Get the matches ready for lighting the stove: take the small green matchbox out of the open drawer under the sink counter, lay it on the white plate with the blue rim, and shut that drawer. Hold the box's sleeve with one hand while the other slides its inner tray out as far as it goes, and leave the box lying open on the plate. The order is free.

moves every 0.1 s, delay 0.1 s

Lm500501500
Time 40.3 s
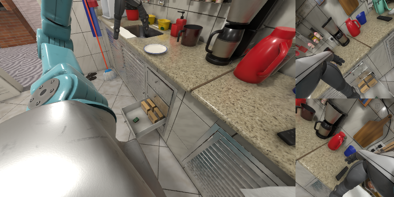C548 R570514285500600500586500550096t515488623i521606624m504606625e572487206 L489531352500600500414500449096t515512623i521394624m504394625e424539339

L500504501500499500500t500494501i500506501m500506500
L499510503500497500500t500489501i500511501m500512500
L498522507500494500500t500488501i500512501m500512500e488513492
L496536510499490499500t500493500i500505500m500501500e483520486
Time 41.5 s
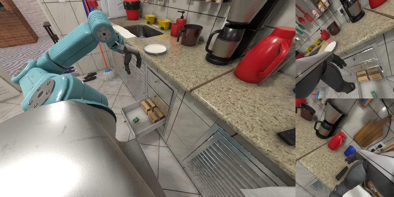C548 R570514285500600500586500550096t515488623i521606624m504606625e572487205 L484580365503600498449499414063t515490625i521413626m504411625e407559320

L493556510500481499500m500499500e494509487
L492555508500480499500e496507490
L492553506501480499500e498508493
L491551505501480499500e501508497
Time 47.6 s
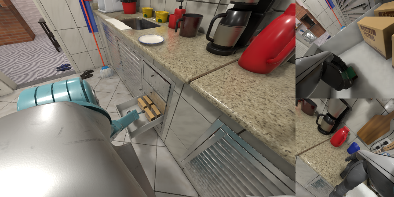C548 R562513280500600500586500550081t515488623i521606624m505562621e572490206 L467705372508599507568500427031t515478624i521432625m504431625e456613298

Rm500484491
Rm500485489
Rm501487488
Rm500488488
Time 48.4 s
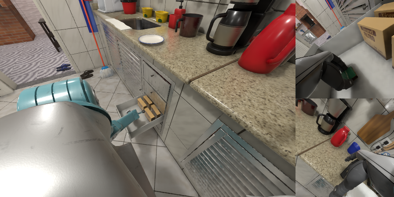C548 R561514280498600500587502550065t515488623i521606624m505530590e573490206 L467703373507599507568500427031t515478624i520432625m504432625e455613297

R481518504499502512500m500498491e499502504 L500465500
R475524505499503515500m500501493 L500454500
R472528506498504518500m500502495 L500448499
R470529507498504519500m500502495e503509508 L503445497499502500500
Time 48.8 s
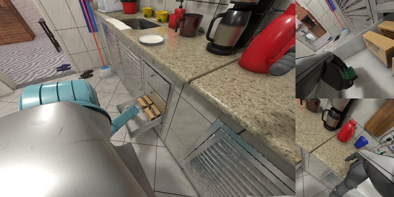C548 R551523282477597499586521546064t515488623i521606624m505529579e573493210 L467685372508599507568500427031t515478624i520432625m504432625e446612290

R469530507498504519500m500503495e504509506 L507445493499504500500e480494492
R471531505499504519500m500503495 L514450487499508500500
R473535503501503520500m500503495 L523458479498513500500
R476538500503503520500m500503495 L529469473497517500500
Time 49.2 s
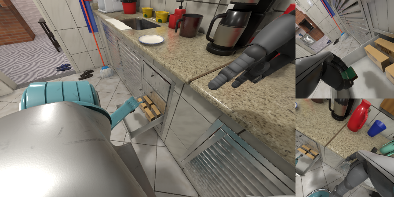C548 R537537284451587499579545541066t515488623i521606624m505532573e577500212 L473664367508600505559499419031t515478624i520432625m504432625e439611286

R480541497505502519500m500503495 L532480470497519499500
R486545493508502517500m500504496 L532488469497520499500e489496493
R493548489511501516500m500504496 L532491468496520499500e490496496
R499549485514500514500m500504496 L533491468497520500500e493497497
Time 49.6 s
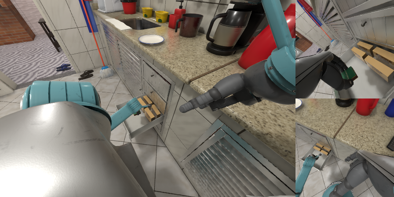C548 R530555282431572510567559545069t515488623i521606624m505537567e590516207 L486657354509600498534495406031t515478624i520432625m504432625e434609282

R505550482515500512500m500503497e531554464 L534491467497519499500e496499498
R509549480517500510500 L534490465497519499500
R513547478518500508500 L534490462497519499500
R515545477518500507500 L534489460498519499500
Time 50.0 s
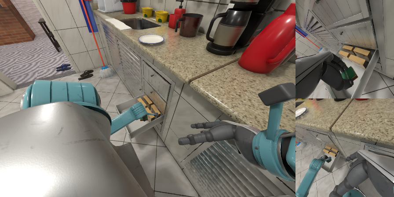C548 R533574275421556525558555560070t515488623i521606624m505540564e601538190 L500653339509599492507492401031t515478624i520432625m504432625e434609281

R516546477518500507500 L533488458499518499500
R516547478519500506500 L532487456500517499500e505502495
R516546477519500506500 L531487454500516499500e507503495
R515546477519500506500 L530487454501515499500e510504492
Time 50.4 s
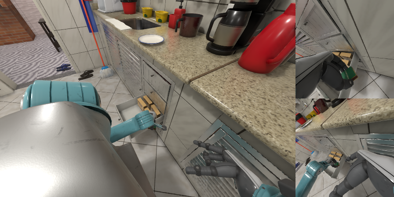C548 R539593266416540538553543573070t515488623i521606624m505540564e599561164 L513648320508599490482492402031t515478624i520432625m504432625e436610278

R516547478518500506500 L529486453501514499500e511504498
R516547478518500506500 L528485452501513498500e512504503
R517546479519500506500 L526486452502512498500e515506501
R518546479519501506500 L527486451502511498500e520507502
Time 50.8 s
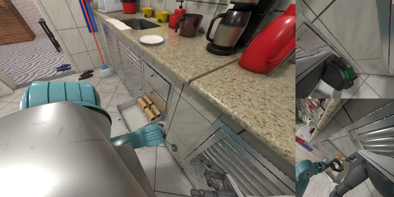C548 R546613257414521546550526583070t515488623i521606624m505540564e595566153 L525642300508599492463495407031t515478624i520432625m504432625e441612278

R517546479519500506500 L526486451502511499500e524507498
R515546479519500507500 L524487454502511499500e525506490
R514546480519500507500 L523488457501511499500e524505484
R503539489516500505500 L519489465501509499500e520504486
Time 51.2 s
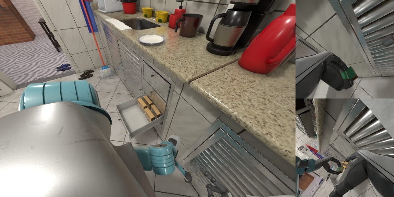C548 R553632248413500549549507587070t515488623i521606624m505540564e591578160 L536636280508599494449499414031t515478624i520432625m504432625e451615274

R484525504511500503500 L513493476501506499500i500510497m500505499e514502490
R475512515506500502500 L507496487e508501495
R479504515
R488501509 L500500499
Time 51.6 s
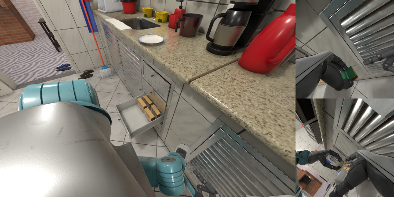C548 R545638251412492548548499588070t515488623i521606624m505540564e585589167 L539634273509599495444500417031t515478624i521432625m504431626e456615271

R494500504
L500500500
hold
hold
R496499504
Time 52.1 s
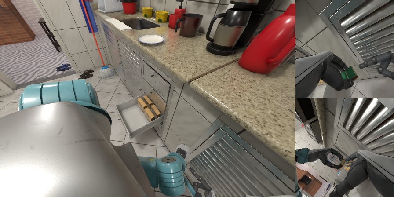C548 R544638252413492548548499588070t515488623i521606624m505540564e585589167 L539634273509599494444500417031t515478624i521432625m504431626e456615271

R492499507499500499500
R489499509
R488500509
R488500509
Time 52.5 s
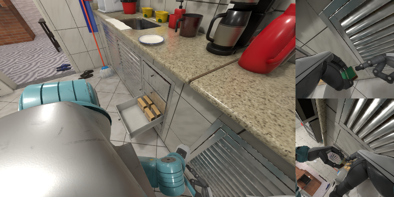C548 R539638255412493548548499588070t515488623i521606624m505540564e584590168 L539634273509599494444500417031t515478624i521432625m504431626e456615271

R489500508
R489500507
R489500507
R489500507
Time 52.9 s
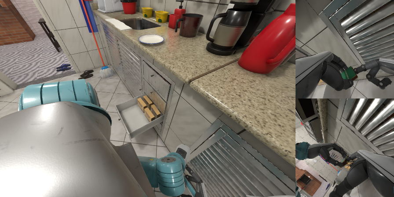C548 R535638258413493548548499588070t515488623i521606624m505540564e582592170 L539634273509599495444500417031t515478624i521432625m504431626e456615271

R489500507
R490500507
R492500505
R495500503
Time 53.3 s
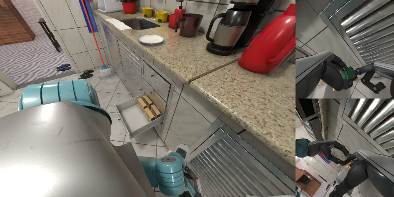C548 R532638261413493548549499587070t515488623i521606624m505540564e580594171 L539634274509599495444500417031t514478624i521432625m504431626e456615271

hold
hold
R502499498 Lt504485497m500507498
R507499495
R514499491
